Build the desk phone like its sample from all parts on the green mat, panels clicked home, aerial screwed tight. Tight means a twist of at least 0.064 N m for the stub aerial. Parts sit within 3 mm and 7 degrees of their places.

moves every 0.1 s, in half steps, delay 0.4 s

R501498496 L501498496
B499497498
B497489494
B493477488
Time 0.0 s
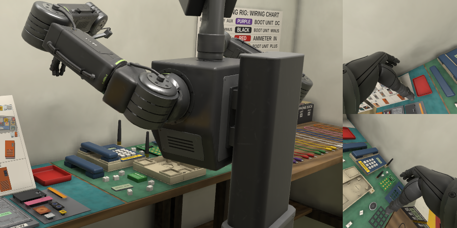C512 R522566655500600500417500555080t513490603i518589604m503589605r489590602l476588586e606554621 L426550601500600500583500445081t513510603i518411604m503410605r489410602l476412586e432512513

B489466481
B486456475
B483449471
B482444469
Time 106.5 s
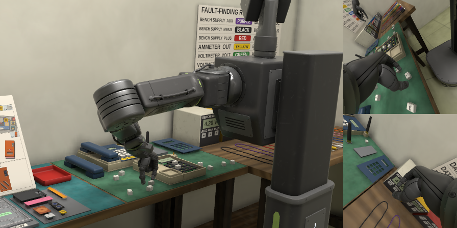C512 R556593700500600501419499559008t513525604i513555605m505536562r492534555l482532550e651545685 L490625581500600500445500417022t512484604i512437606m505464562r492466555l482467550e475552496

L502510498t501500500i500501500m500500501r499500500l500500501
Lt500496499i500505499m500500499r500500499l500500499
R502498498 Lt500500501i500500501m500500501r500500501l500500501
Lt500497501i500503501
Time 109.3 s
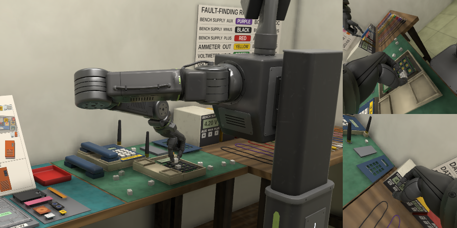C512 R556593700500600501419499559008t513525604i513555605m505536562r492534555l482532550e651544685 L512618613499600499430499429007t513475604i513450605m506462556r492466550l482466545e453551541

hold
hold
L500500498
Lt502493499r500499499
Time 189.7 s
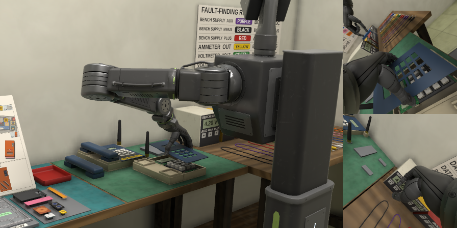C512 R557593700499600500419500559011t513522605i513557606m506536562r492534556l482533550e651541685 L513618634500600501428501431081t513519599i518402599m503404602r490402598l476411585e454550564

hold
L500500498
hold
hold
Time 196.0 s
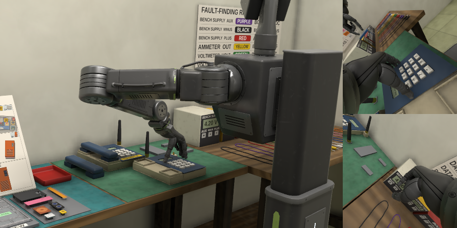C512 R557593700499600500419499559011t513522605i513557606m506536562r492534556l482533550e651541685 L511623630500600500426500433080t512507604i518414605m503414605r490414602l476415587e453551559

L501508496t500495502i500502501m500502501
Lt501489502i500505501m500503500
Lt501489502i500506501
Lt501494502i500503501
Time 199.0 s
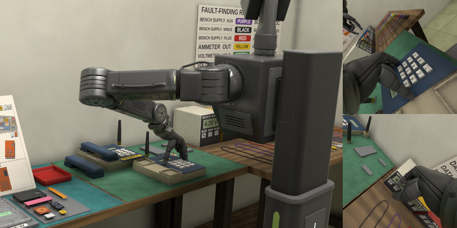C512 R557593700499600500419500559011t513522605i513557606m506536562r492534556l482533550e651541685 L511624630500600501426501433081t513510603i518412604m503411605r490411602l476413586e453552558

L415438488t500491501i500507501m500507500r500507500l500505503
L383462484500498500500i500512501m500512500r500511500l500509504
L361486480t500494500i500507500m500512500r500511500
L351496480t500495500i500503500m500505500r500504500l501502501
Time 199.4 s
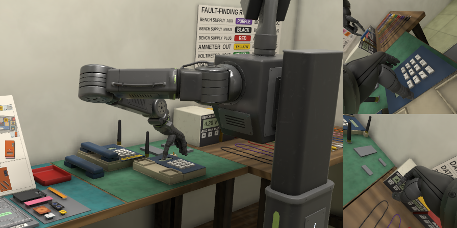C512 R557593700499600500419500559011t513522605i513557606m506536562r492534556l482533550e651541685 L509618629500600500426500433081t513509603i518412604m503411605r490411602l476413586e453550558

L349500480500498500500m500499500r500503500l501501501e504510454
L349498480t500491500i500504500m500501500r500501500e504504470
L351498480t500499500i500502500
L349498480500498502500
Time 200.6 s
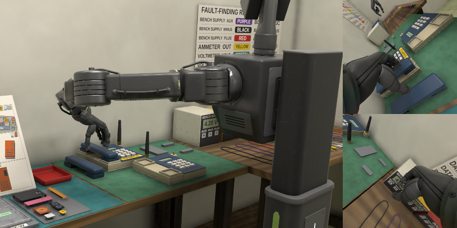C512 R557593700499600500419499559011t513522605i513557606m506536562r492534556l482533550e651541685 L441613621501600501428501431060t513497604i518424606m503424605r490424602l477422591e453551541

hold
hold
hold
L502500500
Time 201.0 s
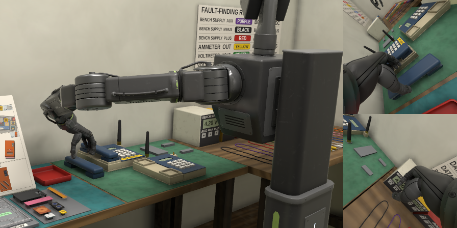C512 R556593700499600500419500559011t513522605i513557606m506536562r492534556l482533550e651541685 L432620619500600501428501430060t513497604i518424606m503424605r490424602l477422591e453554547

hold
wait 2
L502494498500480500500
L503492496500460500500
L501490496500438500500
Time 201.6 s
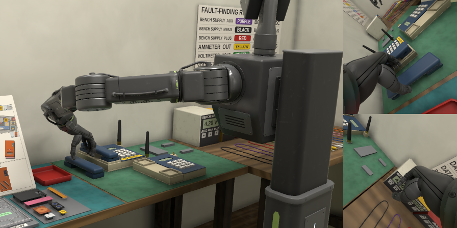C512 R557593700499600500419500559011t513522605i513557606m506536562r492534556l482533550e651541685 L432621620500600500428500430060t513497604i518424606m503424605r490424602l477422591e453555547

L501492496500428500500
L500496498502422500500e506476446
L502498498502420498500
L502498498502418500500
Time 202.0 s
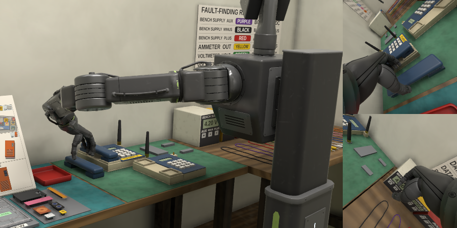C512 R557593700499600500419500559011t513522605i513557606m506536562r492534556l482533550e651541685 L432620620499600500438499422060t513497604i518424606m503424605r490424602l477422591e453554545

L503498496502418500500
L502496498502418500500
L505498497502418498500
L504498499502418498500
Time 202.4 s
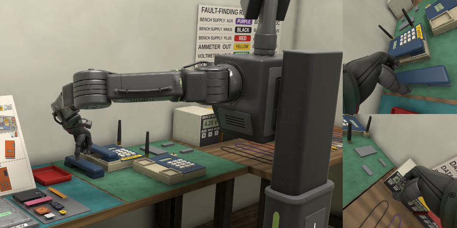C512 R557593700499600500419500559011t513522605i513557606m506536562r492534556l482533550e651541685 L432620619499600499478499403060t513497604i518424606m503424605r490424602l477422591e454551535

L504498499502418498500
L500496500502418500500e498504510
L500496500502416502500
L498496500502416502500
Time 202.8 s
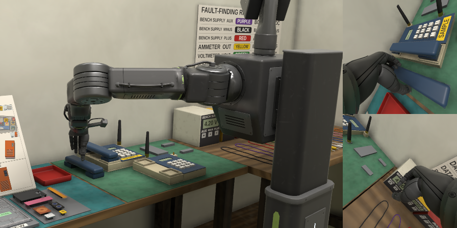C512 R557593700499600500419500559011t513522605i513557606m506536562r492534556l482533550e651541685 L432620619500600499524499403060t513497604i518424606m503424605r490424602l477422591e455546531

L500498500502416502500
L500498498500418502500
L500498498500418500500e490502553
L500498498500418500500
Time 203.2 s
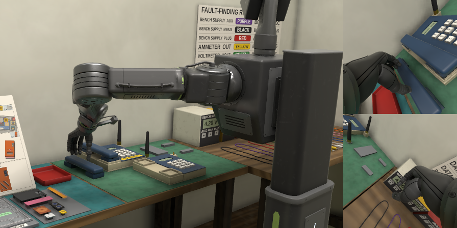C512 R557593700499600500419500559011t513522605i513557606m506536562r492534556l482533550e651541685 L433620619500600500565499424060t513497604i518424606m503424605r490424602l477422591e455546531

L500498498500416500500e492496574
L502500498498416500500e493482582
Re496492501 L502500498498418500500e497464591
L502500498498418500500e504448600
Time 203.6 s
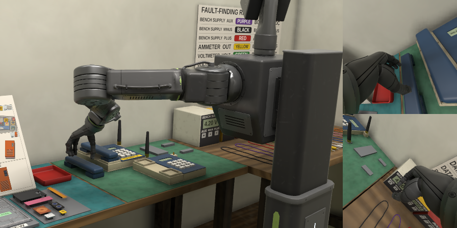C512 R557593700499600500419500559011t513522605i513557606m506536562r492534556l482533550e651541685 L433620619500600501592500462060t513497604i518424606m503424605r490424602l477422591e454548537

L500498498498418502500e512438610
L501498496498416502500e520436612
L501496496498418500500e525444604
L501500496498426500500e524466588
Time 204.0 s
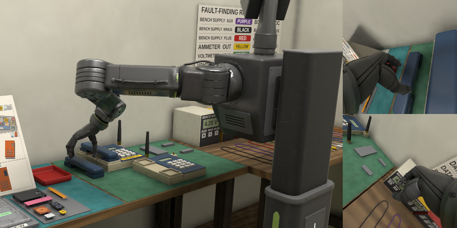C512 R557593700499600500419499559011t513522605i513557606m506536562r492534556l482533550e651540685 L433620619500600501600499508060t513497604i518424606m503424605r490424602l477422591e452546549

L500504498498438500500e522482569
L500506498498460500500
hold
hold
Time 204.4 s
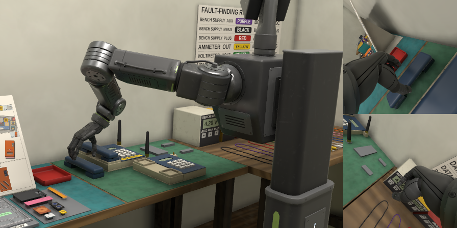C512 R557593700499600500419500559011t513522605i513557606m506536562r492534556l482533550e651541685 L433620619500600501586500552060t513497604i518424606m503424605r490424602l477422591e455536565

L500500498500498500500
hold
hold
hold
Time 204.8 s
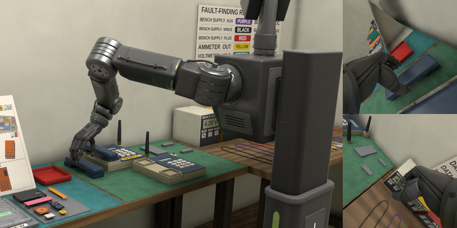C512 R557593700499600500419500559011t513522605i513557606m506536562r492534556l482533550e651541685 L433621619500600500572500570060t513497604i518424606m503424605r490424602l477422591e457533574

L501512496500502500500
L501526494
L501534494
L501532496t500497500i500501500m500503500r500502500l500505501e502516511
L502522498t500492500i500507500m500508500r500508500l500511501e502510509
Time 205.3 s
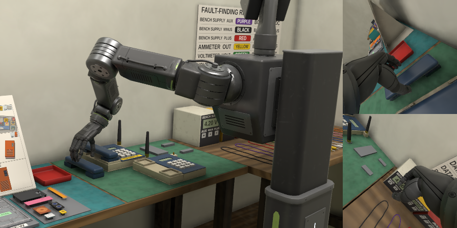C512 R557593700499600500419500559011t513522605i513557606m506536562r492534556l482533550e651541685 L433621619500600500571500570060t513497604i518424606m503424605r490424602l477422591e457534574

Lt500488500i500510500m500512500r500511500l500514501e502506509
Lt500489500i500510500m500512500r500512500
Lt500491500i500510500m500505500r500505500l500504500
Lt500502500i500506500m500505500r500505500l500502500
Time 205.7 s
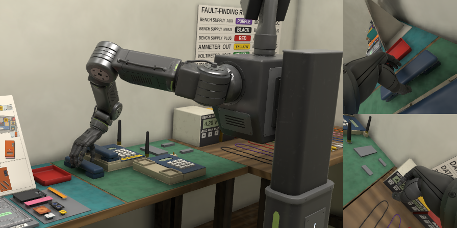C512 R557593700499600500419500559011t513522605i513557606m506536562r492534556l482533550e651541685 L433626618500600500572500569057t513495604i518425606m503426605r490425602l477426592e457536575

Lt500498499i500501499m500502499r500506500l500503500
Lt501490498i500504499m500503499
Lt501481497i500506499m500503499r500502499
Lt501480496i500507499m500504499r500503499
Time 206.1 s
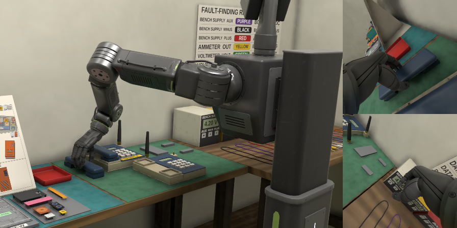C512 R557593700499600500419499559011t513522605i513557606m506536562r492534556l482533550e651541685 L433627618500600500572500569037t513486605i518437606m503436606r490436602l477438592e457537576

L501496496t501480496i500509498m500506499l500502500
L499480496t500481496i500510498r500503499l500503500
L500456498
L502424498l500501499e505448487
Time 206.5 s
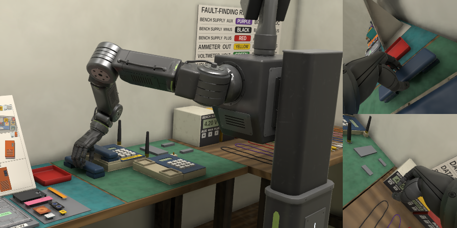C512 R557593700499600500419500559011t513522605i513557606m506536562r492534556l482533550e651541685 L433627618500600500572500569036t513486604i518437605m503438605r489438603l477440592e457537576

L509404498500504498500e511426486
L521410496500520500500e512424480
L535432496500540500500e509436471
L548462495500562500500e505452464
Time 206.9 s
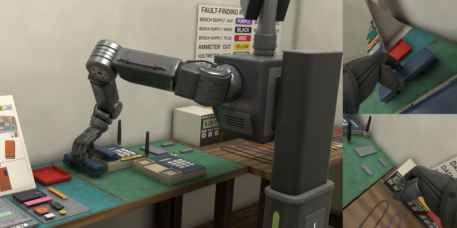C512 R557593700499600500419500559011t513522605i513557606m506536562r492534556l482533550e651541685 L433624618500600500572500569035t514486604i518438605m503438606r489439602l477442592e457535575

L552480493500574500500e501464460
L556492494500580498500e500472457
L556496494500582498500t498481496e500480457
L558498494500582498500e497488453
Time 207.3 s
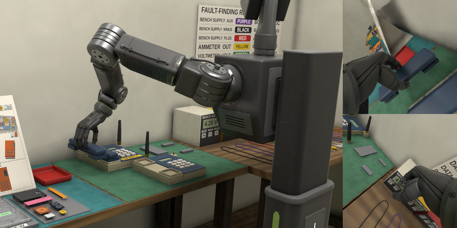C512 R557593700499600500419500559011t513522605i513557606m506536562r492534556l482533550e651541685 L436610618500600500581500559035t514486604i518438605m503438606r489439602l477442591e459524571

L556498494500584500500e492502444
L556500494500584500500e483524428
L556500494500584500500e478548412
L556500494500582498500e477566402
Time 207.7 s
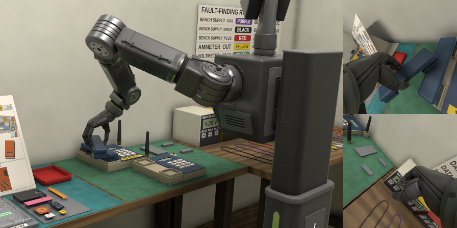C512 R557593700499600500419500559011t513522605i513557606m506536562r492534556l482533550e651541685 L445609618500600500598500517035t513486604i518438605m503438606r489438602l477442591e459518564

L556498494500582498500e484572401
L556498494502582498500e492574403
L554498494502582500500e498572410
L554498494502582500500e504568415
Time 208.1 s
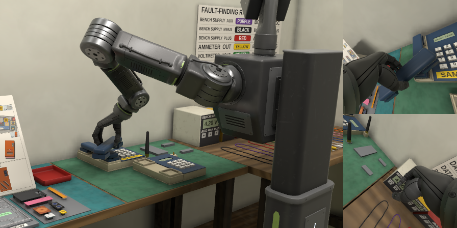C512 R557593700499600500419499559011t513522605i513557606m506536562r492534556l482533550e651541685 L455609617500600500595500469035t512486604i518438605m503438606r489438602l477442591e457520553

L554498494502582500500e508562424
L554500494500584498500e510552435
L554500494500584498500e511540451
L554500494500584498500e509522465
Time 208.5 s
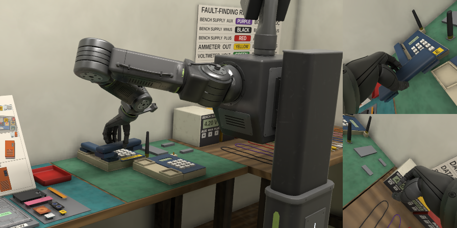C512 R557593700499600500419499559011t513522605i513557606m506536562r492534556l482533550e651541685 L464609617500600500571500429035t512486604i518438605m503438606r489438602l477442591e455532537

L554498494502582498500t500481496m501507498r501503499e507510483
L554498496502582498500e502504490
L556498496502582498500e499502506
L556498496500582498500
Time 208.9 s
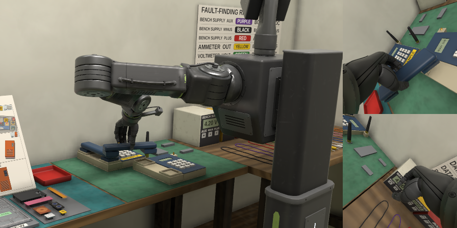C512 R557593700499600500419500559011t513522605i513557606m506536562r492534556l482533550e651541685 L473609616500600499530499405035t512485604i518438605m503438606r489438602l477442591e456541527

L556498496500584498500
L556502496500584498500
L554506496500580498500
L549518497500566498500
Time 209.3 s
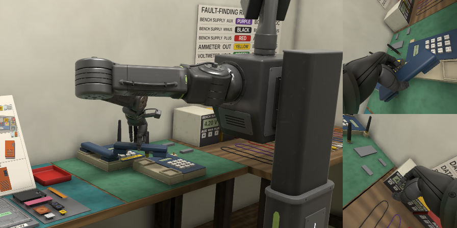C512 R557593700499600500419500559011t513522605i513557606m506536562r492534556l482533550e651540685 L482609615499600500483500401035t512486604i518438605m504438606r490438602l477442591e457542524

L541532497498550498500
L529544497498528498500
L517546497
L507532497e497508516
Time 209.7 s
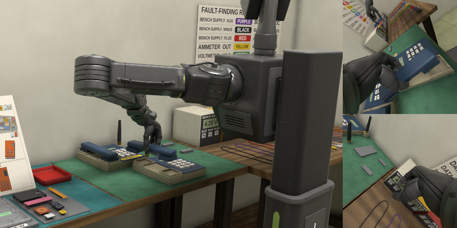C512 R557593700499600500419500559011t513522605i513557606m506536562r492534556l482533550e651540685 L491609615499600500440500420035t512486604i518438605m504438606r490438602l477442591e455541530

L503516496
Lt501481496i499509498r500502500l501500501
hold
hold
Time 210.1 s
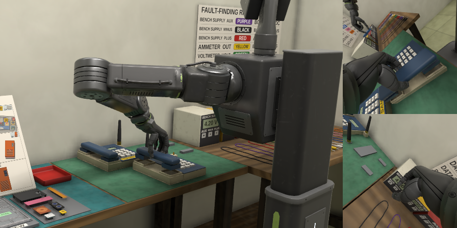C512 R557593700499600500419500559011t513522605i513557606m506536562r492534556l482533550e651540685 L496616615500600500428500431035t512486604i518438605m504438606r490438602l477442591e454544536

hold
hold
L500500500500502500500
L502504502502504500500
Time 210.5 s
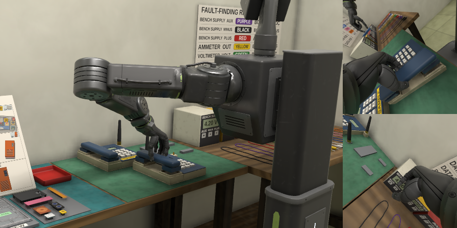C512 R557593700499600500419499559011t513522605i513557606m506536562r492534556l482533550e651541685 L496618615500600500428500431035t512485604i517438605m504438606r490438602l478442592e454544537

L502508502502506500500
L502510500
L500512498
L500512498t502481496r500503499l499500500
L500510498
